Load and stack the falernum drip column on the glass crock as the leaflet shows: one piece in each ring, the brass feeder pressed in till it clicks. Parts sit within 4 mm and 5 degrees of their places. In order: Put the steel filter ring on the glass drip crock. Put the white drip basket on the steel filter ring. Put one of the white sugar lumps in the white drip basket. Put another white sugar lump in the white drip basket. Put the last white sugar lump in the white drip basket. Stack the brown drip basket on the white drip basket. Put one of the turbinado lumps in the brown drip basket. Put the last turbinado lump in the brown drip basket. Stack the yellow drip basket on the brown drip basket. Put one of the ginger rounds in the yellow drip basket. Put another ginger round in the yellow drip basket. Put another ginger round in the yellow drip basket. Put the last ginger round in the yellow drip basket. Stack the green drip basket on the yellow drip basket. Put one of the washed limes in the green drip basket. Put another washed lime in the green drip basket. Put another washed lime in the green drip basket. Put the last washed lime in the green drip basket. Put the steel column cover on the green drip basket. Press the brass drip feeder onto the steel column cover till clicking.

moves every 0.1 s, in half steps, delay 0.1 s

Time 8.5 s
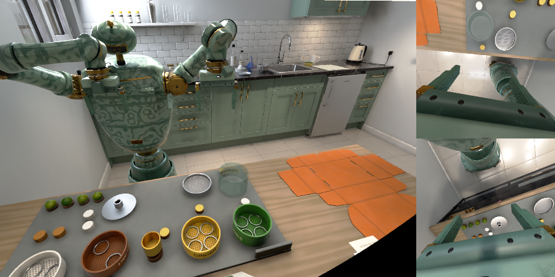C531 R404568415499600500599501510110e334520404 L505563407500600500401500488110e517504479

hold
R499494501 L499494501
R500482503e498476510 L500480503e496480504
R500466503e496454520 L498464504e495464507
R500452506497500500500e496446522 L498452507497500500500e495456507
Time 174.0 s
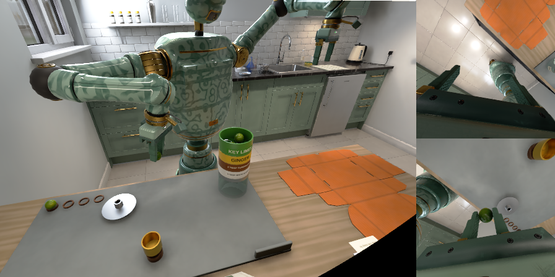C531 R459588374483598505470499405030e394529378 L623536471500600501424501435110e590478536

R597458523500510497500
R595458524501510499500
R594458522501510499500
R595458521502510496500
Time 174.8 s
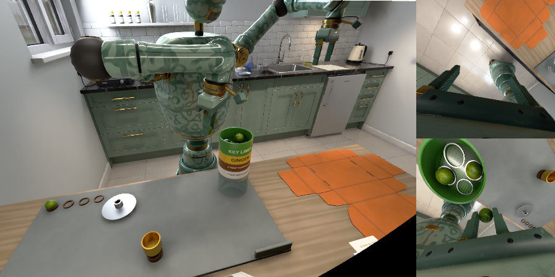C531 R500570383484598508456500410030e436513363 L623536471500600501424501435110e590478536

R567492511500508497500
R542506507500506497500
R520508501
R504504499500502500500
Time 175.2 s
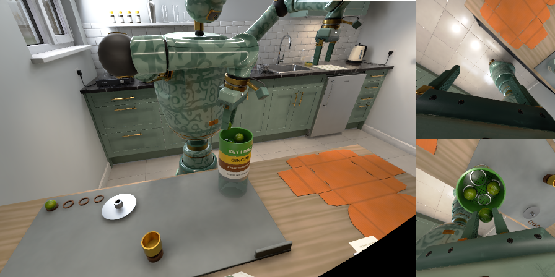C531 R513569385485598509451500413030e451512363 L623536471500600501424500435110e590478536

R500500500
hold
hold
hold
R499522501
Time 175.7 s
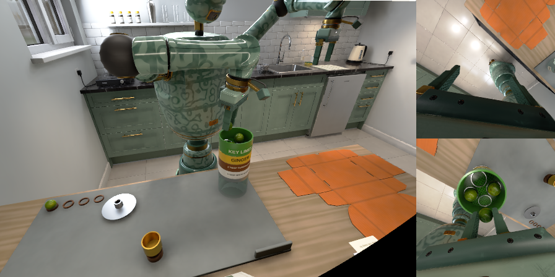C531 R513569385485598509450500413030e452512363 L623536471500600500424500435110e590478536

R499544501
R499552501
R500548500
R499536501
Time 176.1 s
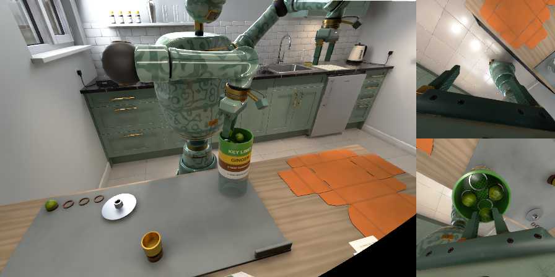C531 R513577385485598509450500413030e452517362 L623536471500600500424500435110e590478536

R499522501
R500510500
R500504500500500500510
R499502499500500500505
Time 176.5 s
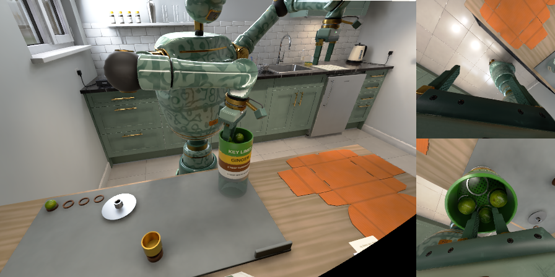C531 R513582385485598509450500413030e453520362 L623536471500600500424500435110e590478536

hold
R499498501
hold
hold
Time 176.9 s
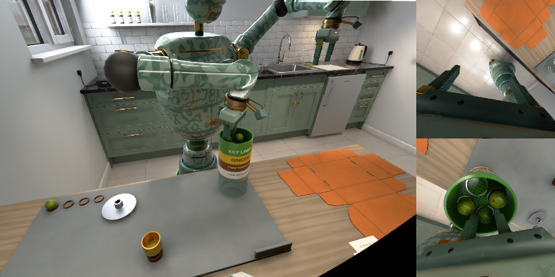C531 R513583385485598509450500413035e452520362 L623536471500600500424500435110e590478536

R500500500
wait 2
R499492501
R499482501
R500472500
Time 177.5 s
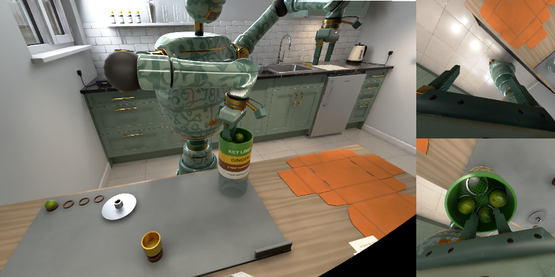C531 R513582385485598509450500413035e452520362 L623536471500600500424500435110e590478536

R500464500
R499456501
R496452501499500499508
R482458498
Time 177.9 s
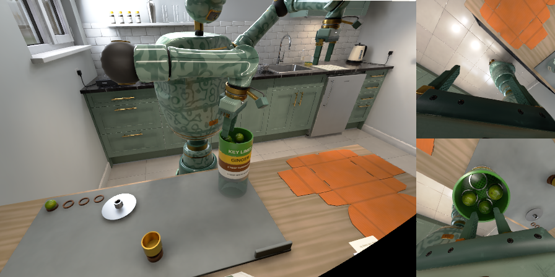C531 R513573385485598509450500413035e452516362 L623536471500600500424500435110e590478536

R461472493499500499500
R433498486499500496500
R410522479497500494500
R403532475496500496500
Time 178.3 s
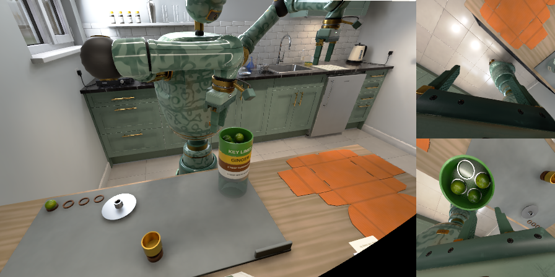C531 R502570383488599507450500413043e441513362 L623536471500600500424500435110e590478536

R404534472496500496500
R405534470496500496500
R404534469496500496500
R401534469496500496500
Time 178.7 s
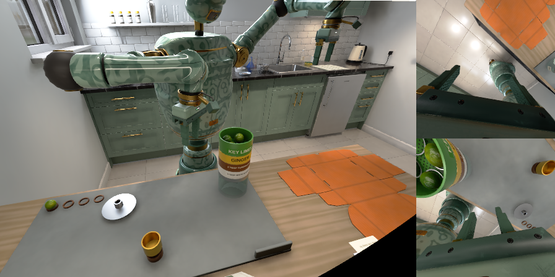C531 R481578377492600505450500413043e416520366 L623536471500600500424500435110e590478536

R401534469496500496500
R401532472497500497500
R401530474497500497500
R400530477496500496500
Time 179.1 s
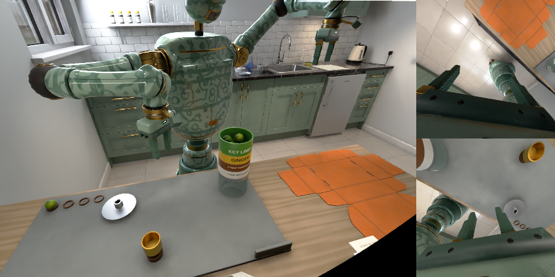C531 R459585371497600503450501413043e392529379 L623536471500600500424500435110e590478536

R399532481494500497500e427546594
R394532486496500498500e438546598
R396532490497500497500
R396532493496500496500
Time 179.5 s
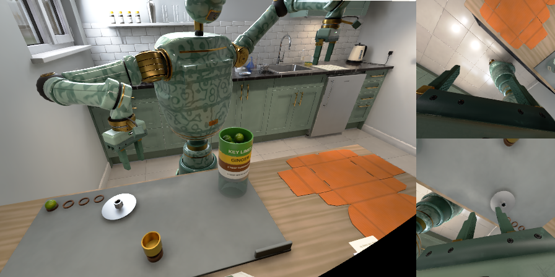C531 R437592368501600500450501413043e375539400 L623536471500600500424500435110e590478536

R397532494496500496500
R398532496497500497500e476512587
R397534497497500497500e484516583
R397534494496500496500
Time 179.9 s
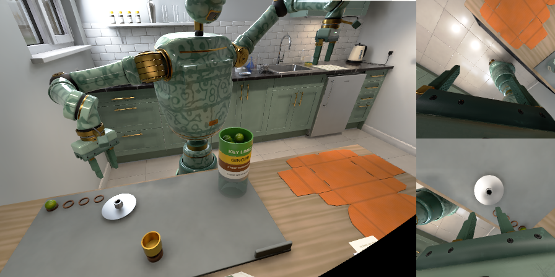C531 R415600367505600498451501413043e368543422 L623536471500600500424500435110e590478536

R397536491496500496500
R400534491496500496500e498508545
R400534489496500496500e500510533
R400534486496500496500e502512517
